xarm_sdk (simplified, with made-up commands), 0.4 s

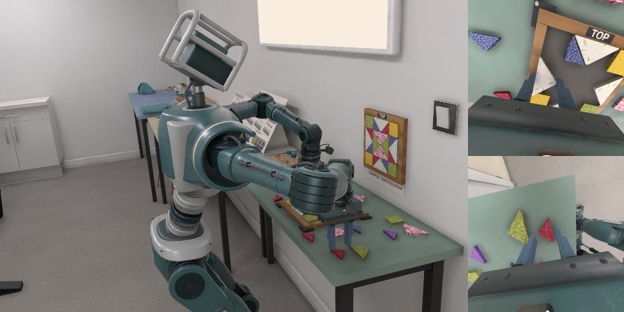R 321 -298 38, 0 0 -100, -100 -4 0, 38. L 407 47 48, 0 1 -100, 3 -100 -1, 41. Base. Camera -208 -1240 628, 25 92 -29, 96 -28 -8
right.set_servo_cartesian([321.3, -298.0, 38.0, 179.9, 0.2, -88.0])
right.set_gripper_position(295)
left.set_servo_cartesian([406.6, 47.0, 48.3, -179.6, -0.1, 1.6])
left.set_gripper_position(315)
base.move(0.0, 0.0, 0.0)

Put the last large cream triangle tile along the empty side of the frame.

right.set_servo_cartesian([321.3, -298.0, 38.0, 180.0, 0.0, -88.0])
left.set_servo_cartesian([404.8, 44.9, 45.3, -179.6, -0.1, 0.1])
left.set_gripper_position(238)
base.move(-0.1, 0.0, 0.0)
